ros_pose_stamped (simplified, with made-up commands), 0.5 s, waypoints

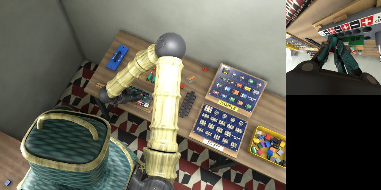R 529 21 898, 44 -55 -71, 77 63 -2, 17. Base. Camera 64 -168 2269, 33 11 -94, 34 -94 1
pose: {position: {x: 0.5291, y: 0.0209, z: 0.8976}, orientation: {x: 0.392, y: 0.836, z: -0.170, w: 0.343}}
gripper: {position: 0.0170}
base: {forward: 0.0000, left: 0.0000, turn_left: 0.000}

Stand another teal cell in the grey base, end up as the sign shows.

pose: {position: {x: 0.5284, y: 0.0210, z: 0.8762}, orientation: {x: 0.392, y: 0.838, z: -0.170, w: 0.339}}
gripper: {position: 0.0002}
